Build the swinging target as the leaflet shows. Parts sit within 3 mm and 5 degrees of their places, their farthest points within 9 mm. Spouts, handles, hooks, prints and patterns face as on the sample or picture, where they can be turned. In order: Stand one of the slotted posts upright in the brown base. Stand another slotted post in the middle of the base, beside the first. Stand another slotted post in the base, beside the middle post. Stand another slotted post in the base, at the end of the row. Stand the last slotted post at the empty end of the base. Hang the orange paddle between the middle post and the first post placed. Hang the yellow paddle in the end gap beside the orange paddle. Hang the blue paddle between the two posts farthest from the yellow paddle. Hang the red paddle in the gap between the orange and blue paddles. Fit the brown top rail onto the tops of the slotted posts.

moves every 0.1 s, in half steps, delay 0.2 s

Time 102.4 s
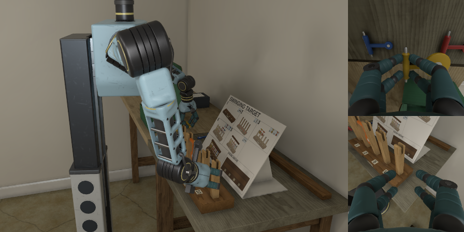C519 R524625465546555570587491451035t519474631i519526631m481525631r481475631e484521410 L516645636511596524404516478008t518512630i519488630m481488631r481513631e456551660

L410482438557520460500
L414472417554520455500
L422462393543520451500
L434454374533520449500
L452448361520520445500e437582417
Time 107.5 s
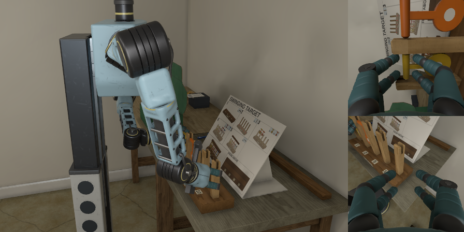C519 R524625465546555570587491451033t519475631i519525631m481525631r481475631e484521410 L511629560595505531495600501023t518520631i519480631m481481631r481520631e442597612

Rt500509497i500487496m500486495r500513496 L438478488503498495500
Rt500499501i500502501m500502501r500498501 L438458494508492490500
Rm500504501 L464422511513484481500e472492493
R498494500i500506502r500494502 L498394533515476475500e479494498
R493478495 L534378550515472471500
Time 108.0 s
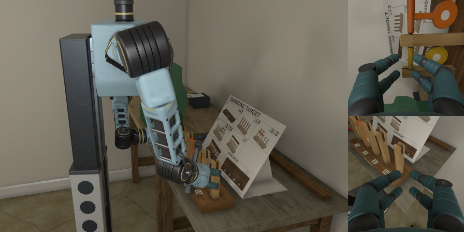C519 R524625465546555570587491451020t519481630i519518630m481517630r481483630e484521410 L501623559594500534499600504023t518520631i519480631m481481631r481520631e437596611

R485456487 L562378563512472469500
R476430474 L583386569508474470500
R471410467 L598394572503476473500
R468400464 L606404573500480478500
R466400464500500500500 L613410573494482481500
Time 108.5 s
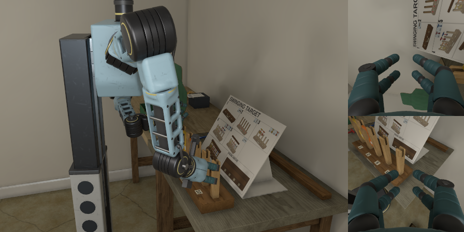C519 R521616461545555570587491451025t519479631i519521631m481521631r481480631e487510415 L513599571585480549516598513023t518520631i519480631m481480631r481520631e440596614

R471414469 L617418577491486484500
R477434478 L622424578487488486500
R485458487 L626430579486490491500
L628434579483494495500
L626438581480496502500
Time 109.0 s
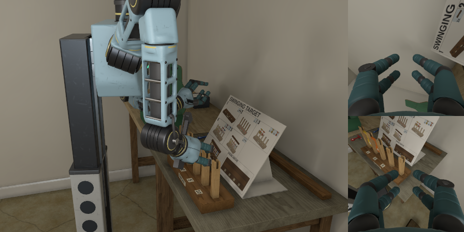C519 R516600455546556570586491451025t519479631i519521631m481521631r481480631e489493425 L537583586576474560526596509023t518520631i519480631m481480631r481520631e452598616

L627440583477498507500
L623440588474500513500e573494508
L620440592471504520500
L609436599469508531500
L592428604469510541500
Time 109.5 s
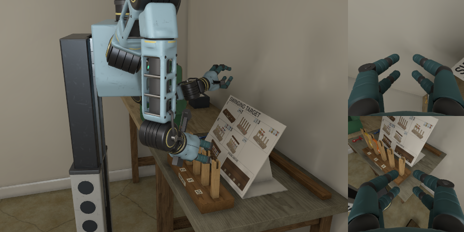C519 R516599454545555570587491451025t519479631i519521631m481521631r481480631e489492425 L562571603575488565520598495023t518520631i519480631m481480631r481520631e466597617

L564416608474514552500e583472526
L540406608479518557500e591458535
L531402606486518552500e594448540
L532406600492514542500
L535424583497510527500
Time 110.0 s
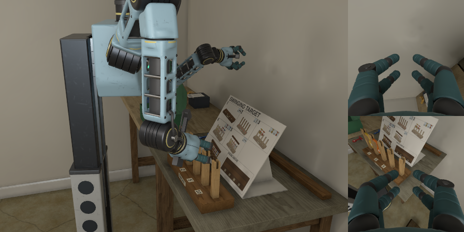C519 R516599454545555570587491451025t519479631i519521631m481521631r481480631e489493425 L577556624577525558486596478023t518520631i519480631m481480631r481520631e483591622

L535446562
L525470536
hold
hold
hold
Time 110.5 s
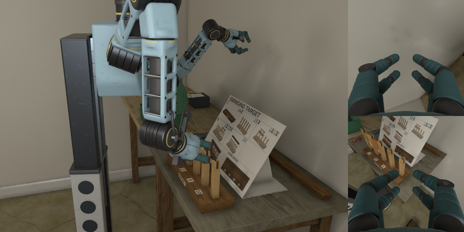C519 R516599455545555570587491451025t519479631i519521631m481521631r481480631e489493425 L583546636576535555473594477023t518520631i519480631m481480631r481520631e494584626

L496498503
hold
B500501502
B499505508
B499510518
B498516528
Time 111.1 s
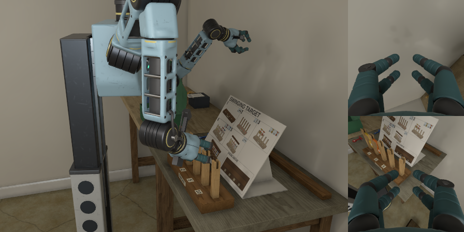C519 R516599455545555570587491451025t519479631i519521631m481521631r481480631e490492426 L583546637576535555474594478023t518520631i519480631m481480631r481520631e493584627

B497522536
B495527544
B495531553
B494535560
B493538566
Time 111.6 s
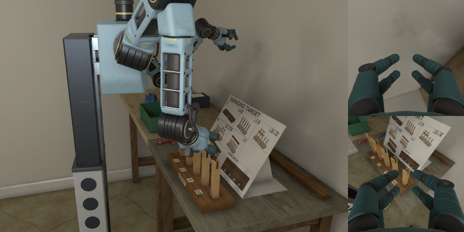C519 R523599475536555575592491462025t519479631i519521631m481521631r481480631e502492445 L566546664568535564477594474023t518520631i519480631m481480631r481520631e476584644

B492541571
B491544576
B491546580
B491547582
B491548583
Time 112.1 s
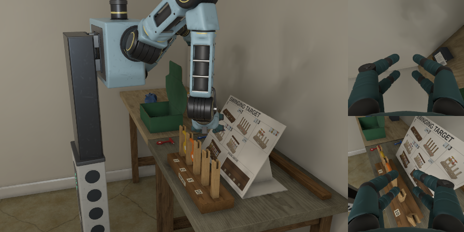C519 R529599518515555582599491487025t519479631i519521631m481521631r481480631e516492485 L522546711550535580484594469023t518520631i519480631m481480631r481520631e438584670

B490549583
B490548582
B491546580
B491544577
B492542572
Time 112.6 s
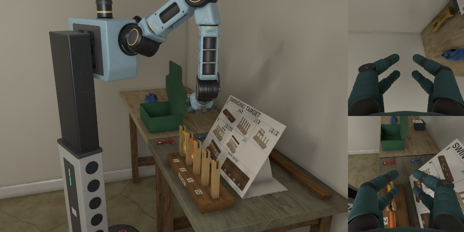C519 R521599569490555583598491518025t519479631i519521631m481521631r481480631e519492533 L456546751523535591494594466023t518520631i519480631m481480631r481520631e389584686

B493539567
B494535561
B494531554
B495527546
B497522537
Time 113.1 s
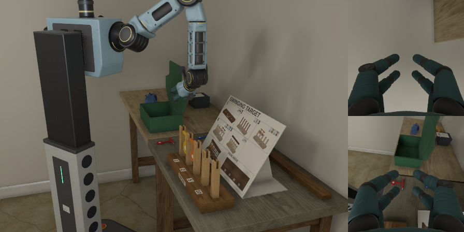C519 R504599607469555578590491542025t519479631i519521631m481521631r481480631e512492570 L395546767500535594503594465023t518520631i519480631m481480631r481520631e349584687

B498517529
B498511520
B499506510
hold
hold
